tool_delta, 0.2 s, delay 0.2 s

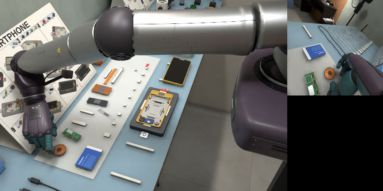R -252 648 519, 13 99 -1, 18 -4 -98, 25, tips 17 19 106, 17 75 107, 7 43 75, -10 40 66, -21 39 59. Camera 674, 0 66 75, 100 -1 0

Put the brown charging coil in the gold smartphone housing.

R506508514500500500501t500500500i500500500m500500499r500500500l500500500
